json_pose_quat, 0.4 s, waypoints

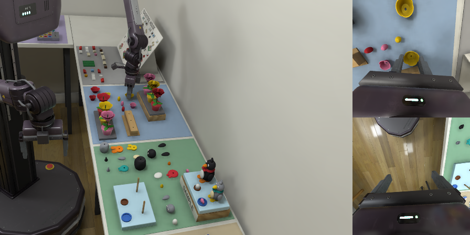R 389 -223 174, 0 0 -100, 71 71 0, 110. L 259 429 28, 0 -1 -100, -46 89 0, 41. Base. Camera 1048 -773 975, -32 74 -59, 85 49 16
{"right": {"position": [0.389, -0.223, 0.174], "rotation": [0.002, -0.383, -0.924, 0.000], "gripper": 0.110}, "left": {"position": [0.259, 0.429, 0.028], "rotation": [0.002, 0.237, -0.971, 0.003], "gripper": 0.041}, "base": [0.000, 0.000, 0.000]}

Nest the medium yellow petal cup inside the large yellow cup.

{"left": {"position": [0.275, 0.367, 0.119], "rotation": [-0.001, 0.116, -0.993, 0.002], "gripper": 0.040}}
